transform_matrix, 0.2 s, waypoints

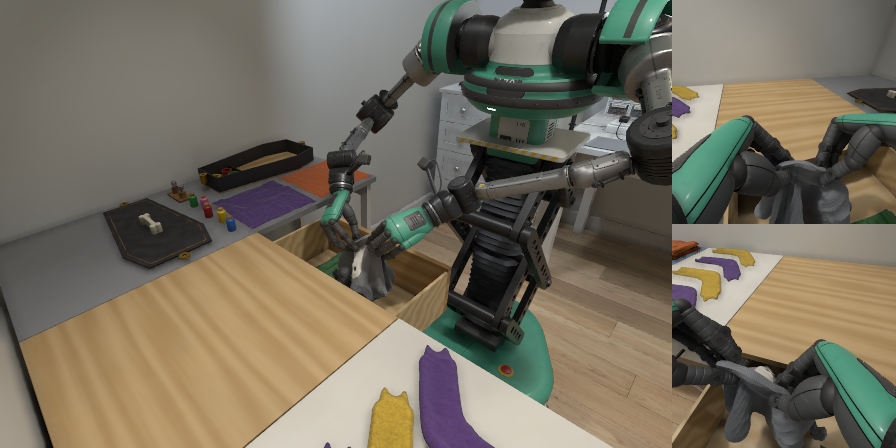R 480 -147 818, -9 56 -82, 99 0 -10, 0, tips 17 36 126, 22 52 126, 3 51 126, -12 49 122, -28 49 109. L 479 -85 853, 15 -65 -74, -98 -1 -19, 3, tips 15 -36 126, 21 -53 127, 4 -53 126, -12 -47 122, -27 -48 110. Base. Camera 1037 405 1330, -58 -64 -50, -72 69 -5
right matrix: 0.060 0.994 -0.086 0.480 0.829 -0.002 0.559 -0.147 0.556 -0.105 -0.825 0.818; gripper: 0.000; thumb: 0.017 0.036 0.126; index: 0.022 0.052 0.126; middle: 0.003 0.051 0.126; ring: -0.012 0.049 0.122; little: -0.028 0.049 0.109
left matrix: -0.114 -0.981 0.154 0.479 -0.757 -0.015 -0.653 -0.085 0.643 -0.191 -0.741 0.853; gripper: 0.003; thumb: 0.015 -0.036 0.126; index: 0.021 -0.053 0.127; middle: 0.004 -0.053 0.126; ring: -0.012 -0.047 0.122; little: -0.027 -0.048 0.110
base: 0.000 0.000 0.000

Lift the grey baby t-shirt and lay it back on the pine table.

right matrix: 0.061 0.994 -0.087 0.480 0.831 -0.002 0.556 -0.149 0.552 -0.106 -0.827 0.817; thumb: 0.015 0.045 0.124; index: 0.021 0.045 0.123; middle: 0.004 0.049 0.125
left matrix: -0.113 -0.981 0.155 0.479 -0.756 -0.016 -0.654 -0.084 0.644 -0.192 -0.740 0.854; gripper: 0.000; thumb: 0.017 -0.063 0.115; index: 0.020 -0.038 0.120; middle: 0.005 -0.045 0.122
